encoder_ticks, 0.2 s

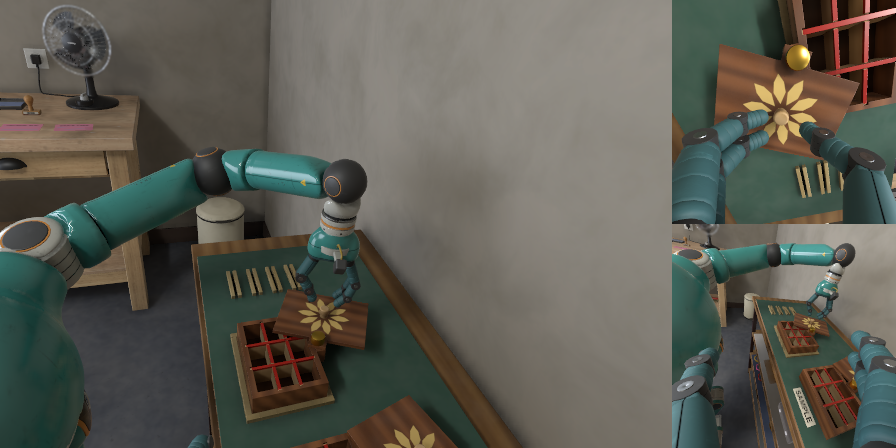R joints 29 68 77 144 -40 76 -100, 243 -207 1121, 36 88 -29, 92 -28 28, 126, tips 0 -75 146, 12 74 147, -12 74 147. L joints 125 58 -69 85 -76 104 -138, 553 145 968, -4 0 -100, -97 26 4, 30, tips 0 24 146, 12 -23 146, -12 -23 146. Torso joints 347. Base. Camera 311 -433 1481, 34 80 -50, 94 -33 11
2381,2825,2920,3685,1598,2911,908,126,0,-75,146,12,74,147,-12,74,147,3472,2712,1263,3010,1182,3237,478,30,0,24,146,12,-23,146,-12,-23,146,347,0,0,2048

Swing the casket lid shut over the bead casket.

2381,2825,2920,3685,1598,2911,908,126,0,-75,146,12,74,147,-12,74,147,3463,2716,1262,3023,1175,3225,488,30,0,24,145,12,-24,146,-12,-23,146,347,0,0,2048
